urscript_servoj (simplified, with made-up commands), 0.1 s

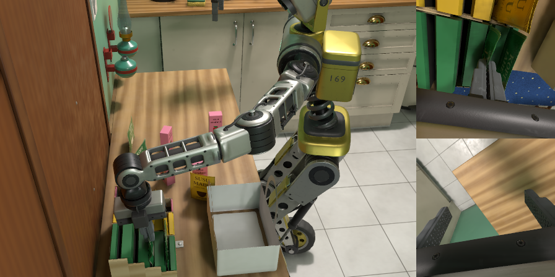R joints 146 66 -127 104 114 -101 33, 380 -349 308, 0 0 -100, 0 100 0, 110. L joints 108 77 -120 52 -79 90 -99, 354 644 125, -11 -5 -99, -94 -30 12, 2. Torso joints 396. Base. Camera 61 1336 949, 17 -79 -59, -98 -21 0
right: servoj([2.5499, 1.1543, -2.2096, 1.8184, 1.9832, -1.7606, 0.5808])
right: rq_move(0)
left: servoj([1.8836, 1.3465, -2.0986, 0.9079, -1.3835, 1.5653, -1.7291])
left: rq_move(251)
set_torso([0.396])
set_base([0.000, 0.000, 0.0000])

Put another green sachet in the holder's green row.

right: servoj([2.5496, 1.1532, -2.2094, 1.8179, 1.9836, -1.7604, 0.5811])
left: servoj([1.8792, 1.3446, -2.0991, 0.9015, -1.3804, 1.5624, -1.7340])
left: rq_move(193)
